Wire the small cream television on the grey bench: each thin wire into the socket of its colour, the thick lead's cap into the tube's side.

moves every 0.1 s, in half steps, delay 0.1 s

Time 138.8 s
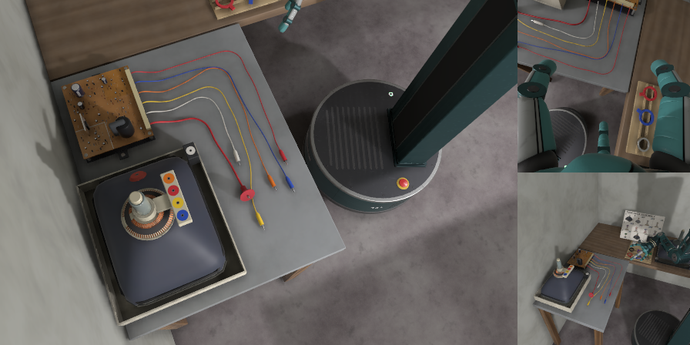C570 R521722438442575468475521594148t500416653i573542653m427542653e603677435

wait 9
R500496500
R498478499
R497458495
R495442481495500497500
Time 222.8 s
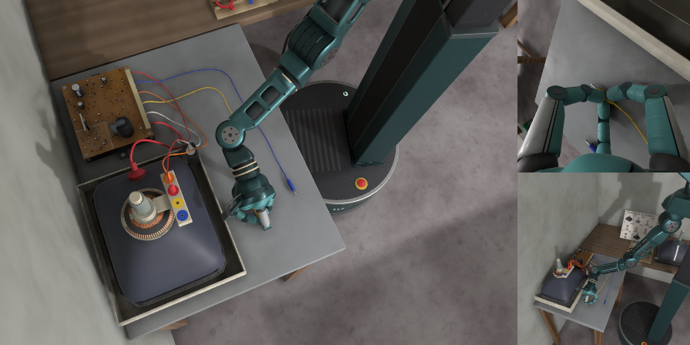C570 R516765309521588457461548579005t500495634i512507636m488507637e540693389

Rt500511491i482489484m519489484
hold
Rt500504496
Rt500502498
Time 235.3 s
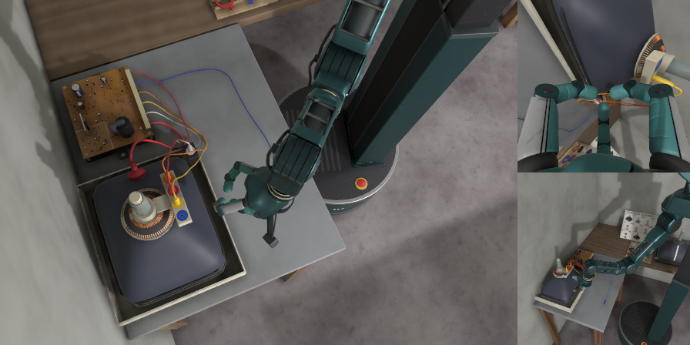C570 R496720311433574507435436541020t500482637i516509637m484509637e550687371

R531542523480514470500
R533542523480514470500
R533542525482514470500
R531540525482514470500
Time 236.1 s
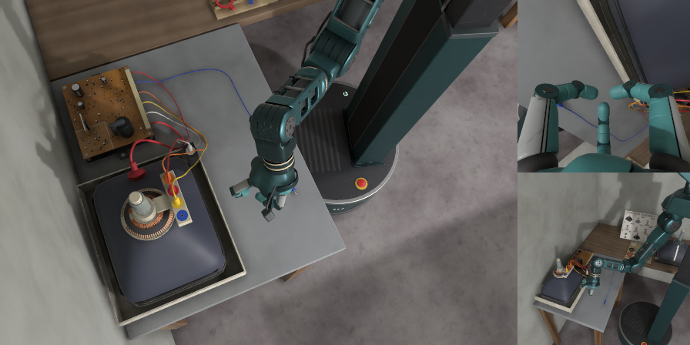C570 R512738321473596490428487568020t500482637i516509637m484509637e551698389

R534534527482514470500
R534532527482512470500
R534530528482512470500
R535526530482514470500
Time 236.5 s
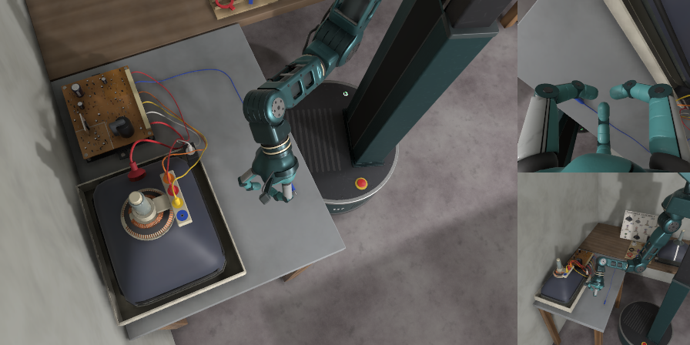C570 R519744326491598481433508574020t500482637i516509637m484509637e555702399

R537524530482516470500
R538524529482516470500
R538526529482514470500
R536528528482514471500
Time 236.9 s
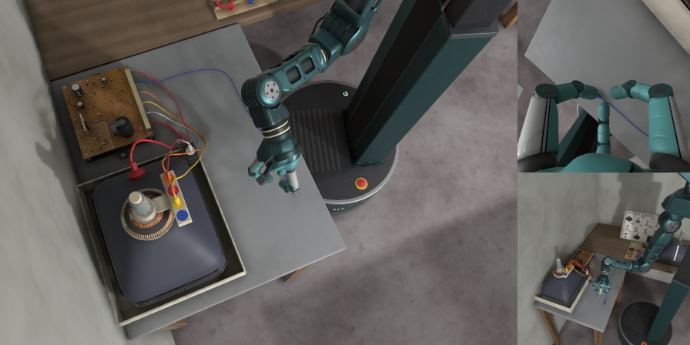C570 R527749331509594468446531578020t500482637i516509637m484509637e560705409

R533534525485516473500
R528540520486514477500
R518546514490510486500
R511544510496506493500
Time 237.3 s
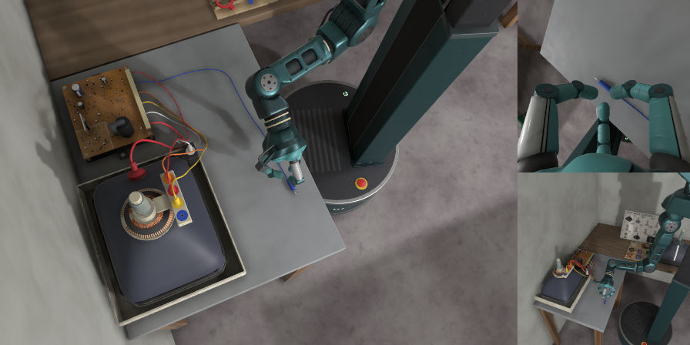C570 R533758336520588457460547579020t500482637i516509637m484509637e566707415

R503528505
hold
hold
hold
R504504493500498500500
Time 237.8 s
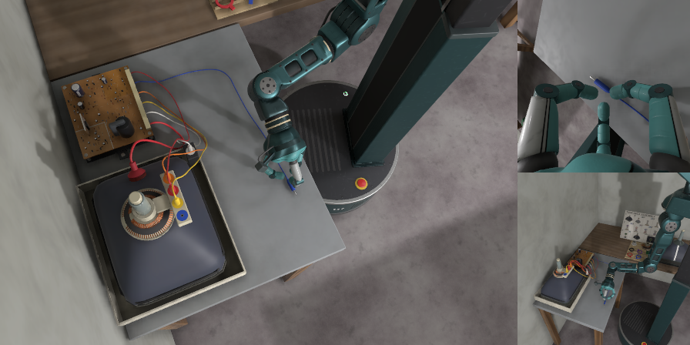C570 R534760336521588457461547579020t500482637i516509637m484509637e566707415

R507510486
R508512482
R508510482500498500500
R505514488
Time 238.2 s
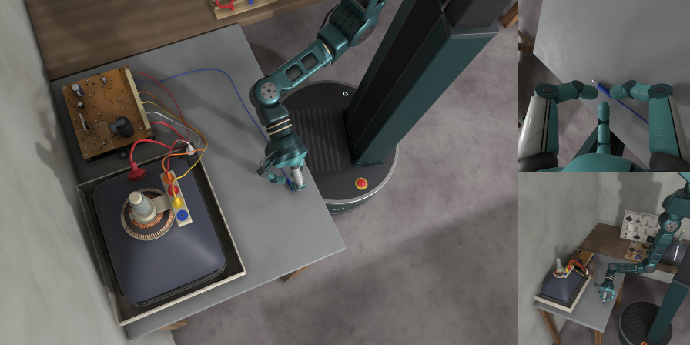C570 R535762332521588458460547578020t500482637i516509637m484509637e565706413

R501518498
R500516502
R500512500
hold
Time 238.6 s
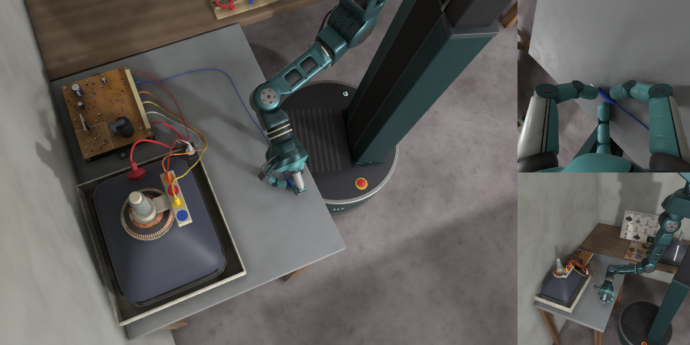C570 R535765332522588458460548578020t500482637i516509637m484509637e564706413

hold
Rt500502500i498499500m502499500
Rt500505500i496498500m504498500
Ri496498500m504498500
Rt500505500i496498500m504498500
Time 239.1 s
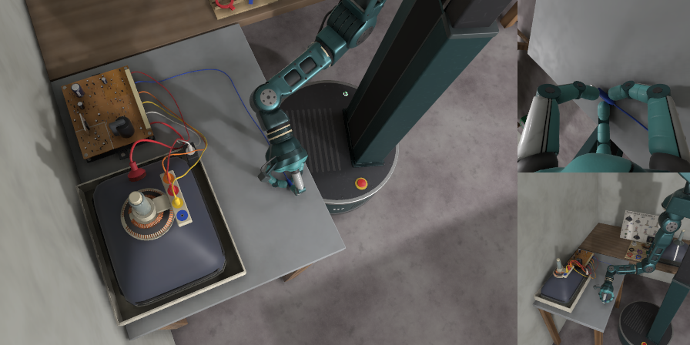C570 R535765332521588458460547578013t500486637i513508636m487508636e564706413

Rt500504500i496498500m504497500
Rt500504500i496498500m504497500
Rt500504500i500500499m500500499
Rt500505500
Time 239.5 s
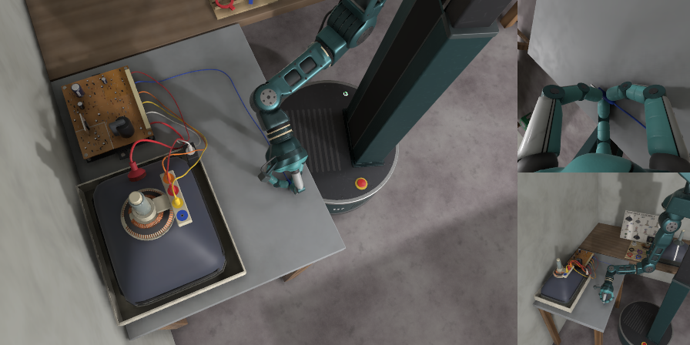C570 R535765332522588457460548578008t500491636i512507637m488507637e564706413

hold
Rt500504500
Rt500501499i496498498m504498498
Rt500505495i489494492m511494492
Rt500510491i483490486m517490486
Rt500510492i482489484m519489484
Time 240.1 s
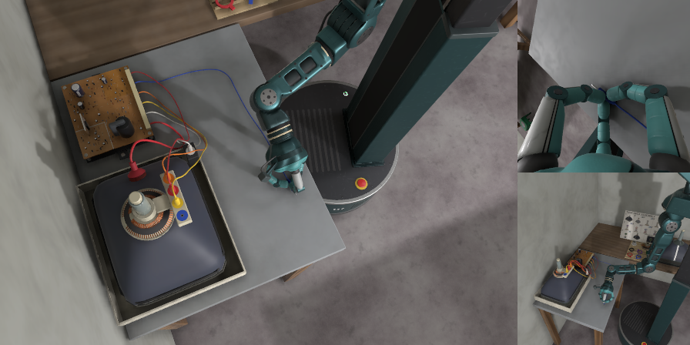C570 R535765332521588458460548578005t500496633i512507636m488507636e564706413

Rt500506496
hold
Rt500502499
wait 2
R500500500
hold
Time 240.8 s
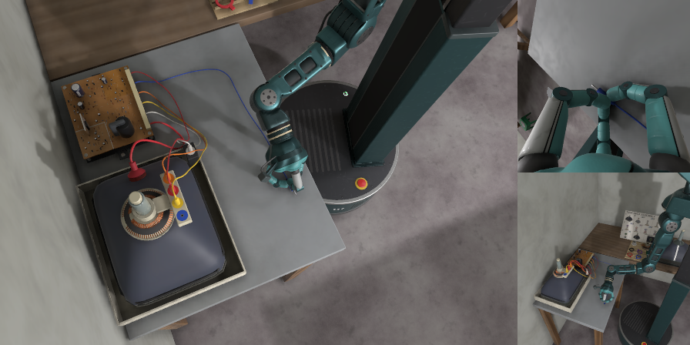C570 R535765332521588458460547578003t500502629i512507636m488507636e564706413

hold
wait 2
Rt500513492i484491487m516491487
Ri488493491m512493491
Rt500512491
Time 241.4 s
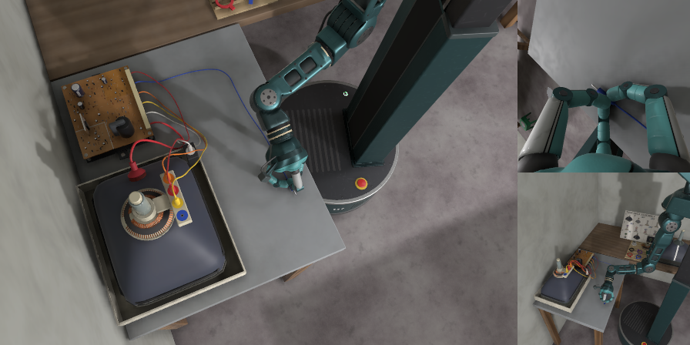C570 R535765332522588458460547578007t500508626i512507636m488507636e564706413

Rt500512490
Rt500511489
Rt500511489
hold
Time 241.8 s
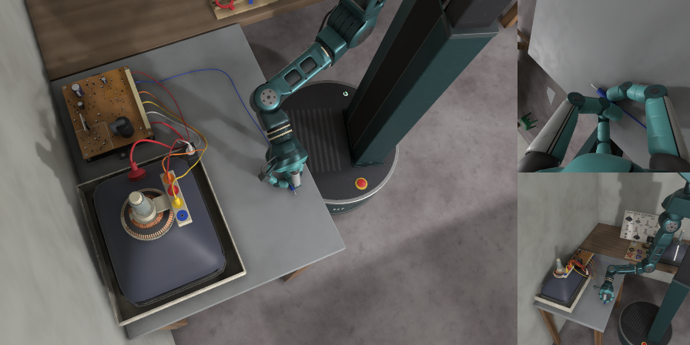C570 R535765332522588458460547578017t500523613i512507636m488507637e564706413

hold
hold
R500504500505500503500
R500508500509500504500
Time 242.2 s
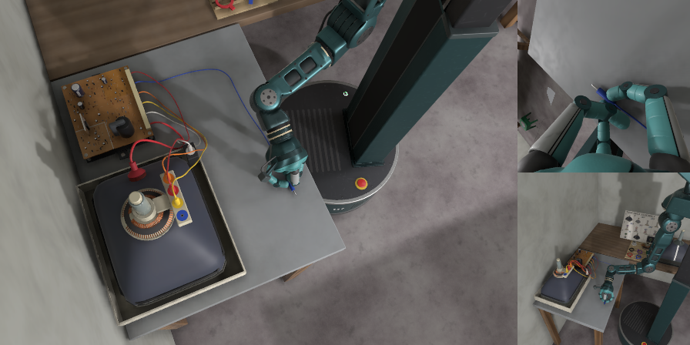C570 R535765332521589459460546579020t500528608i512507636m488507636e564706412

R500510500512500505500
R500512502510500506500
R500508500
hold
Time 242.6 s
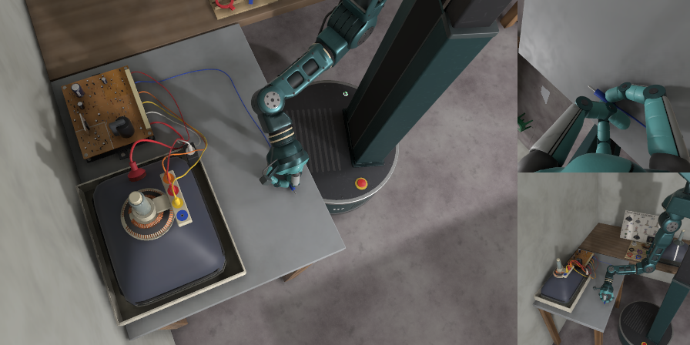C570 R535766332518592464458540581018t500528608i511506635m490506635e564706412

Rt500501495
Rt500501496i493496495m506496496
R500504500
R500488500t500501500
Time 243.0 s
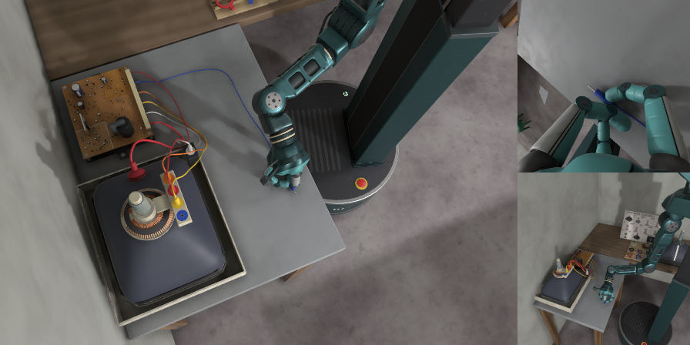C570 R535766332518592464458540582018t500529604i511506635m490506635e564706412

R498468499502498500500t500500501
R489448490503494505500t500500502
R479440483507490513500
R469448477514486521500
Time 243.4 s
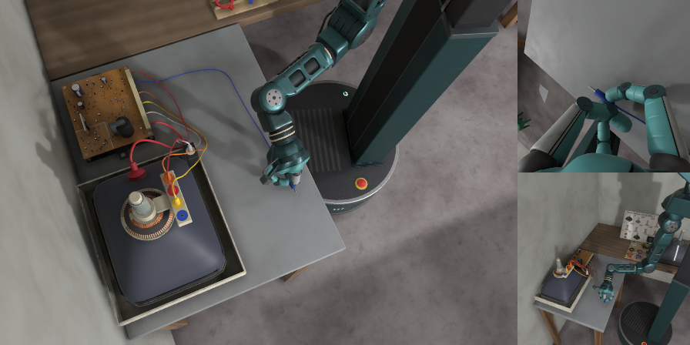C570 R533757331515593468454536581019t500529606i511506635m490506635e563706410

R460458471519484524500
R454466466519482526500
R452468465520482528500
R452468465520484530500
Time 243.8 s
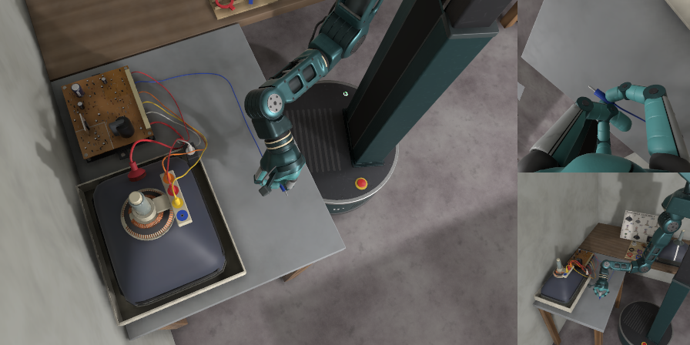C570 R524750325500598481439515578019t500529606i511506635m490506635e555702399

R452464465520484530500
R452460465518484529500
R452458465518484529500
R452458465518484530500
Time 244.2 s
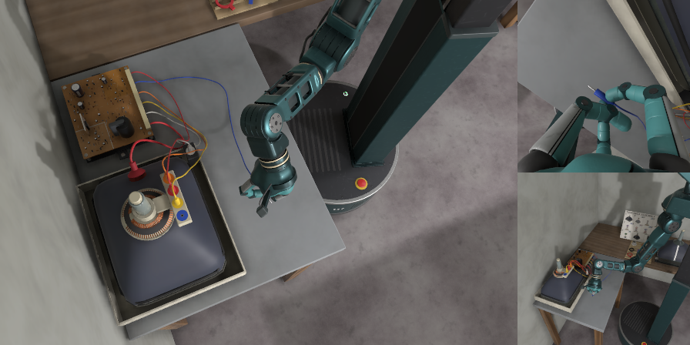C570 R514743319484598492431494572019t500529606i511506635m490506635e549696387

R454456466518484530500
R457454470520486530500
R460454471520486530500
R464452474520486530500
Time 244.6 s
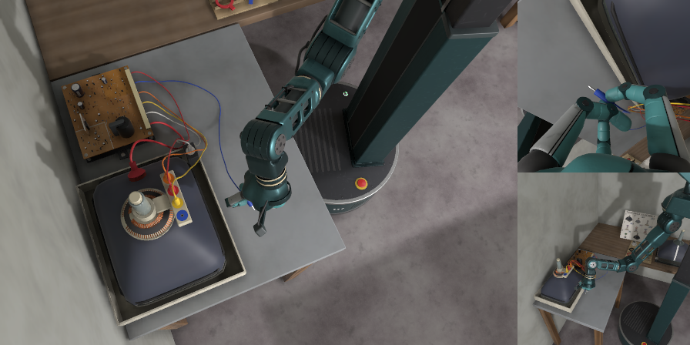C570 R503732312461592504427466560019t500529606i511506635m490506635e546689375

R467452477520486528500
R469450477520486530500
R472448478520488530500
R472446480520488530500
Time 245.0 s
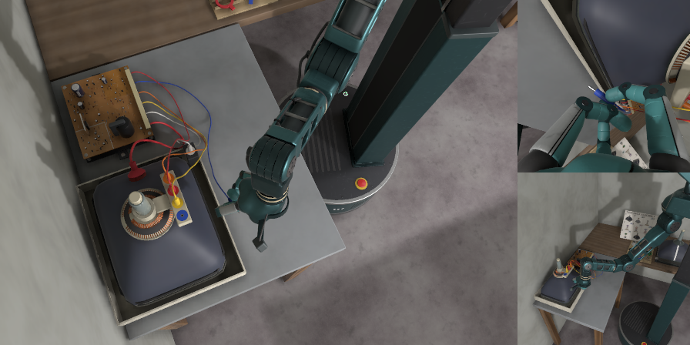C570 R496722307441580511432444546019t500529606i511506635m490506635e546682366

R473444482520488530500
R469444483520488530500
R469444483518486530500
R463444483518484530500
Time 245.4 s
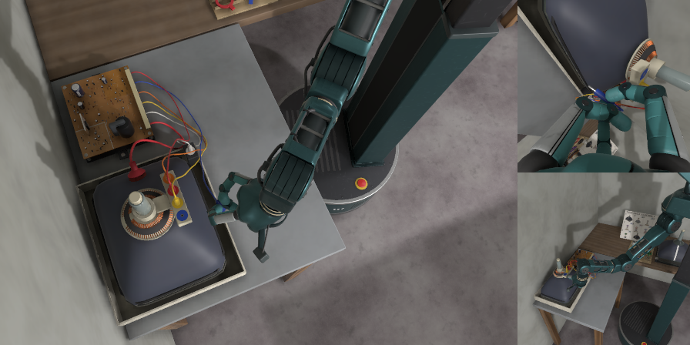C570 R489710304425564515442425531019t500529606i511506635m490506635e547675359

R461444483518484530500
R457446484520482528500
R455452487519482526500
R455462487517482525500
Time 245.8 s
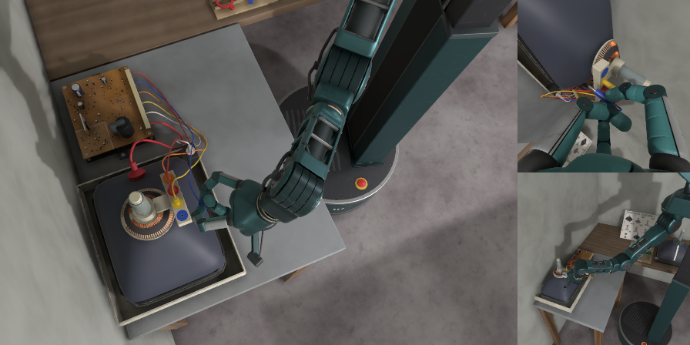C570 R481699301413548513454412516019t500529606i511506635m490506635e547670355

R462476489516484521500
R473498492512488514500
R483516496506492509500
R492518500
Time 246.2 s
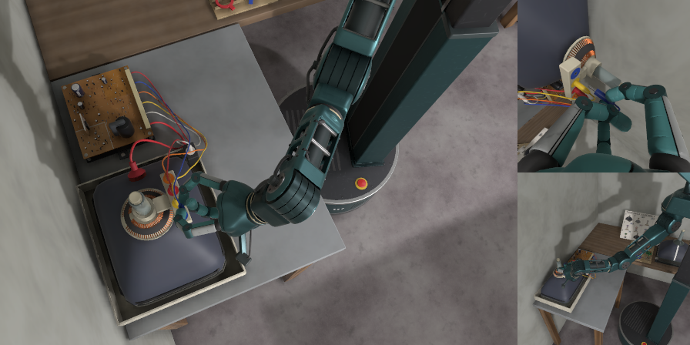C570 R474696298407535508465406503019t500529606i511506635m490506635e546669355

hold
R500502500
hold
hold
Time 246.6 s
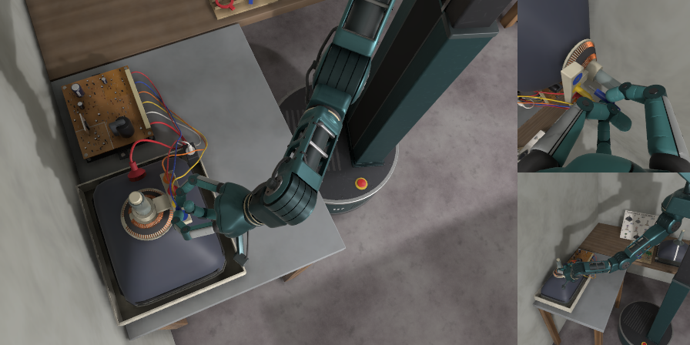C570 R473698298406534507466406502019t500529606i511506635m490506636e546669355

hold
hold
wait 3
R500500500502500500500
hold
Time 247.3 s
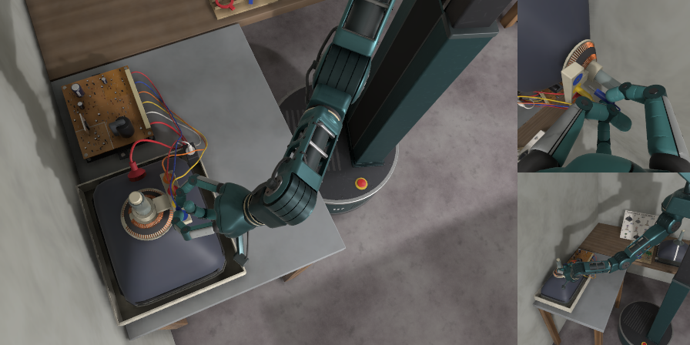C570 R473698298406534507466406502019t500529606i511506635m489506636e546669355

hold
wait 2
R502510501498502500500
R503518503496502499500
R502522501496502499500
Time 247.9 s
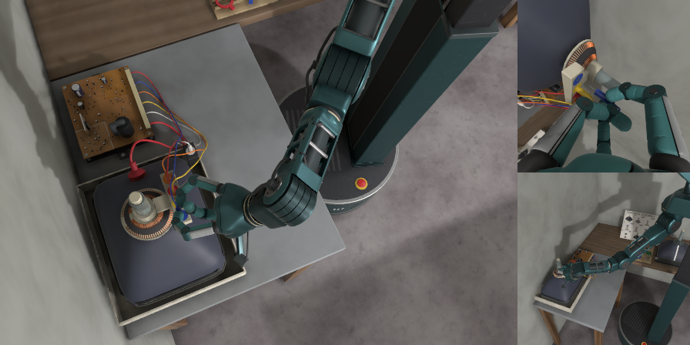C570 R474699298406534508466406503019t500529606i511506635m489506636e547670355

R500518502
R500516500
R500514500
R500508500
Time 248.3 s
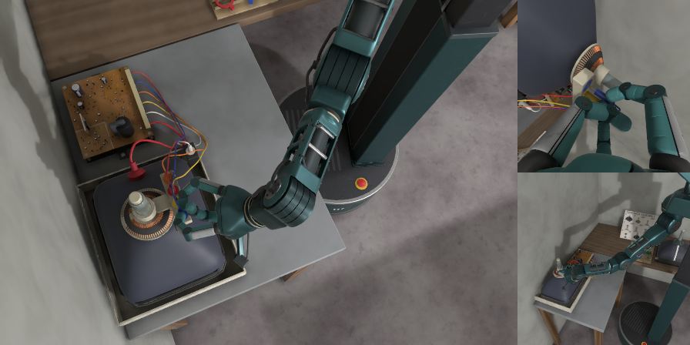C570 R474703298406534508466406504019t500529606i511506635m489506636e547670356

hold
hold
Rt500477526i493496495m507496495
Rt500478527i482490484m518490484
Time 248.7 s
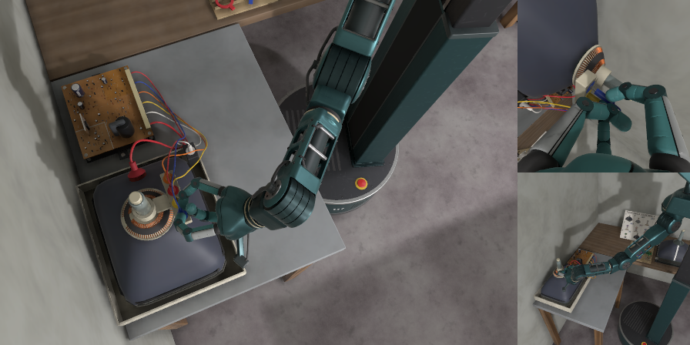C570 R474703298406534508466406505019t500529607i511506635m489506636e547670356

Rt500489516i474485471m527485471
Rt500505495i472484468m528484468
Rt500507493i471483465m529483464
Rt500504496m528484465
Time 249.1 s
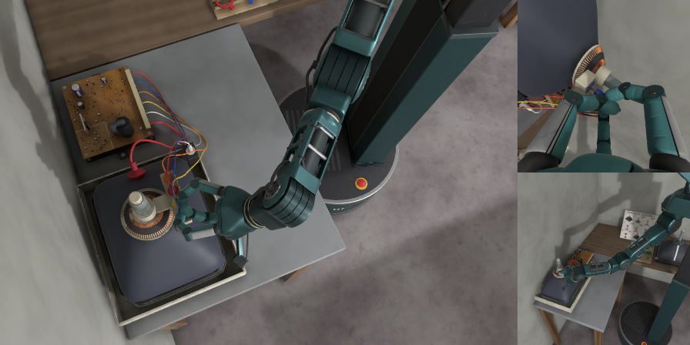C570 R474703299406534508466406504010t500519621i510506635m491505635e547670356

Rt500501500m529483466
R500502500t500499503
R500506500t500499502
R500510500t500499500
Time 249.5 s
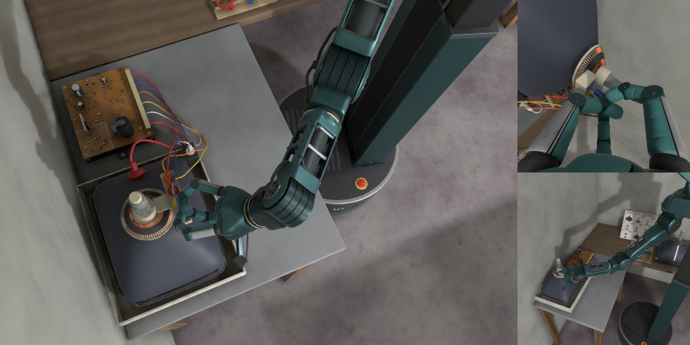C570 R474704299406534508466406504011t500520621i510506635m491505635e547670356

R500516500t500500499
R502518500
R502522500
R504528499
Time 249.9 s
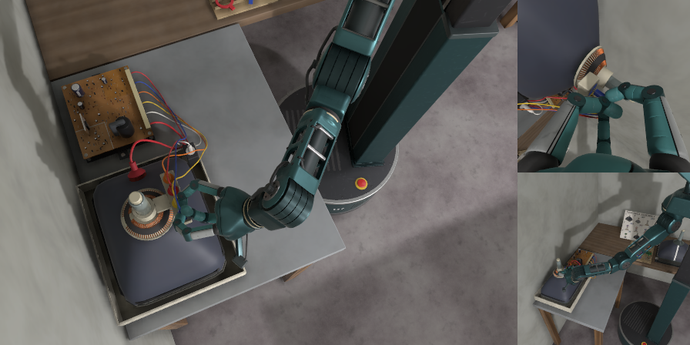C570 R473705299406534508467406505011t500519620i510506635m491505635e546670356

R504532499
R504528499
R504530501
hold
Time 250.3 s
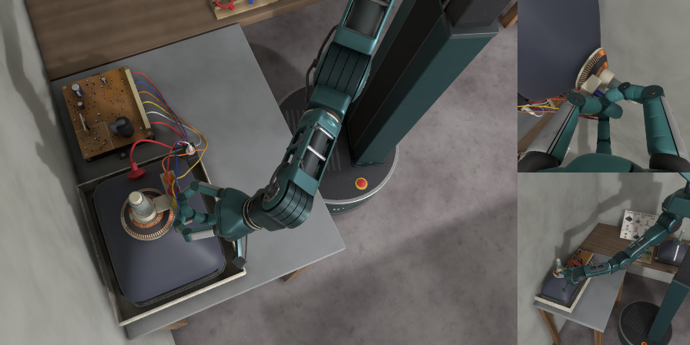C570 R473706299406533508467406506011t500520620i510506635m491505635e546670355

R504530501
hold
Rt500500501i471483467
hold
R504520499501500498500
R500506500500500500500t500500499
R500502500
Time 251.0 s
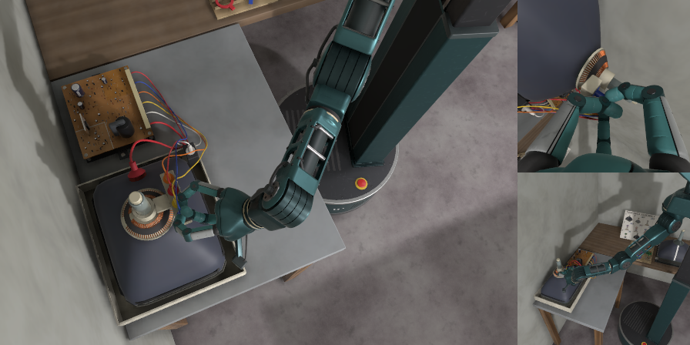C570 R473706298406534507467406506011t500520620i509505635m491505635e546671356

R500500500
Rt500500501
R500502500
hold
hold
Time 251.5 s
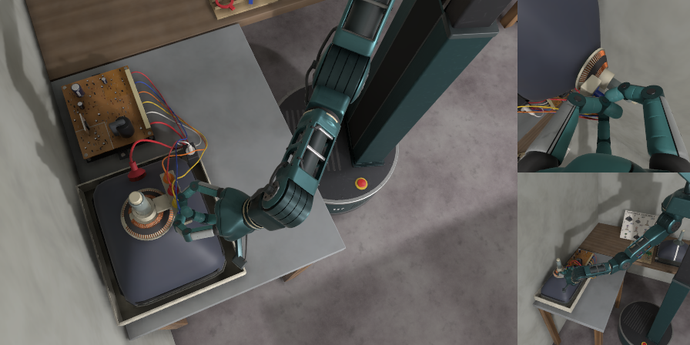C570 R473706298406533507467406506011t500520621i509505635m491505635e547671356

R502502500t500493505i476486475m524486475
R506500499t500472517i495497496m506497496
R514500498t500450523i517510508m483510508
R520500499t500454520i524514509m476514509
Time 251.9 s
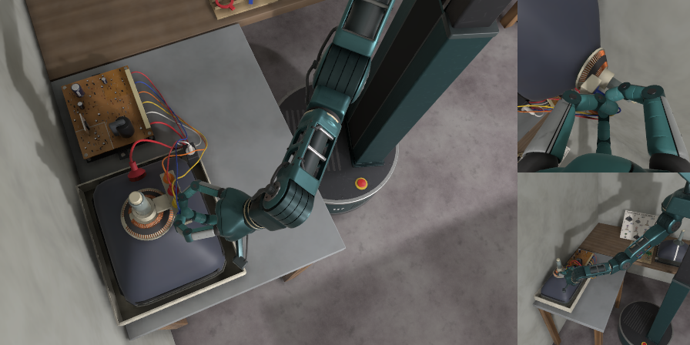C570 R476705298406534507467406506012t500494635i516509639m484509640e547671356

R524502498t500454515i525514507m475514507
R523502494t500466505i513508503m487508503
R535506493t500469503i504502500m496502500
R542488493t500493501
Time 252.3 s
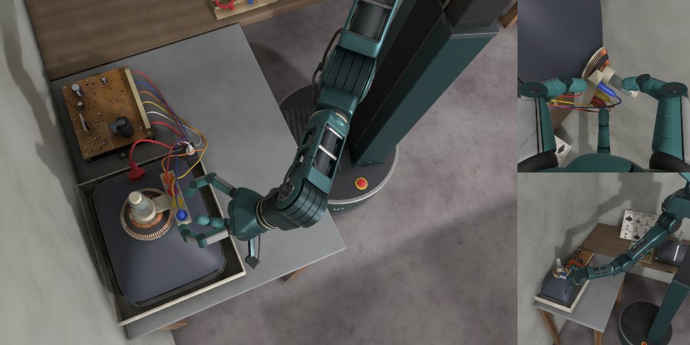C570 R481705297406534507467406506067t500452643i534520644m466519644e551674357

R559484495499500496500t500507501
R571482494500502492500t500511500
R575484493499502490500t500506501
R570486492499500488500
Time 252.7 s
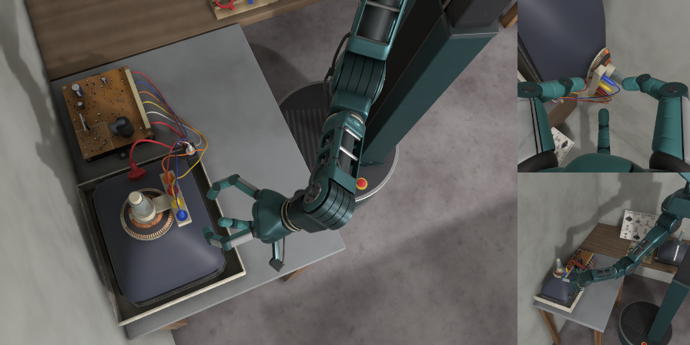C570 R494701296408538508462408506060t500462644i534519644m467519644e557675356

R561488495499500488500t500500501
R551488499499500490500
R533492502
hold
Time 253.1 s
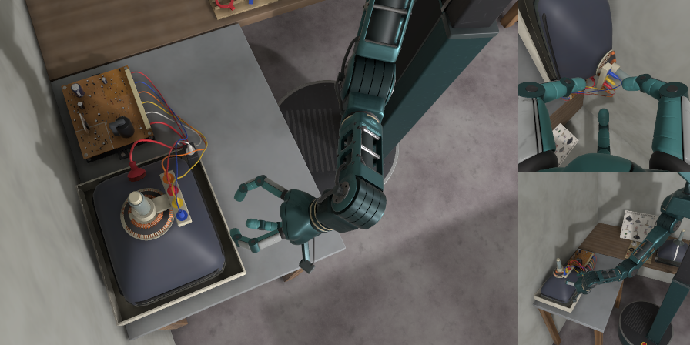C570 R505699296411544507456410506060t500462645i534519644m467519644e561676356

hold
hold
hold
R500500500
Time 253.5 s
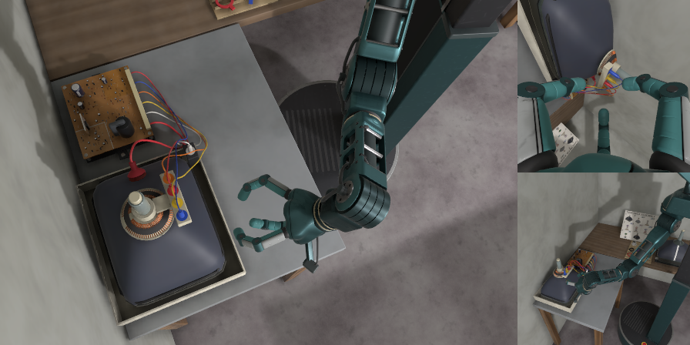C570 R505700296411544507456410506060t500462645i534519644m467519644e561676355

hold
hold
hold
hold
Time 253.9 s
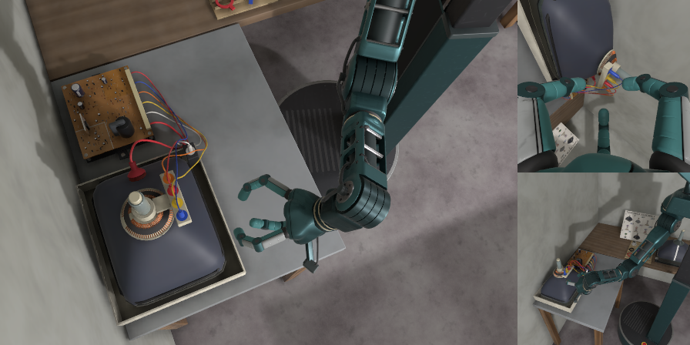C570 R505700296411544507456410506060t500462645i534519644m467519644e561675355

hold
hold
hold
hold
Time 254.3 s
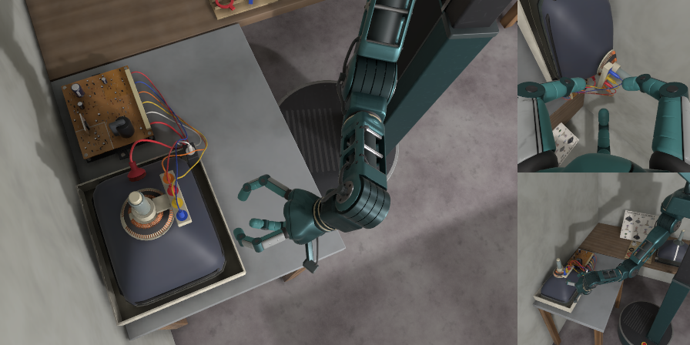C570 R505700296411544507456410506060t500462645i534519644m467519644e561675355

hold
hold
hold
hold
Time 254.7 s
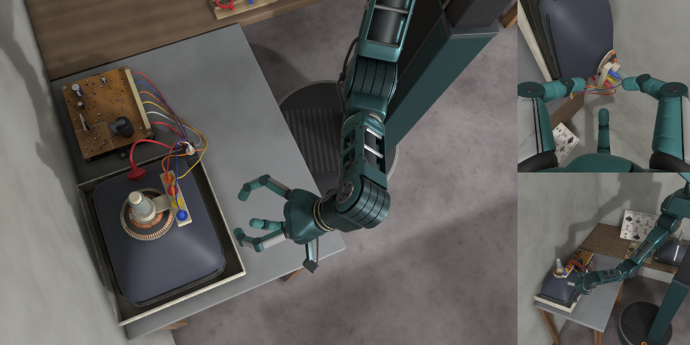C570 R505700296411544507456410506060t500462645i534519644m467519644e561675355

done
